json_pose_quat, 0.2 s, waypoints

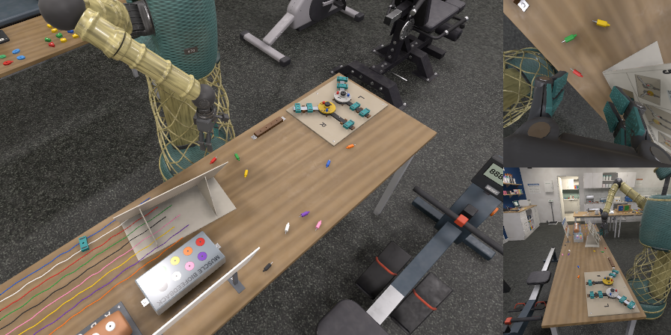R 587 -71 179, 1 1 -100, 78 -63 0, 74. Base. Camera 1520 -316 1232, -55 26 -79, 41 91 0
{"arm": {"position": [0.587, -0.071, 0.179], "rotation": [0.002, -0.903, -0.429, -0.005], "gripper": 0.074}, "base": [0.000, 0.000, 0.000]}

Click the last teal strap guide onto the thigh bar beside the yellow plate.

{"arm": {"position": [0.593, -0.135, 0.180], "rotation": [0.000, -0.886, -0.465, -0.002]}}
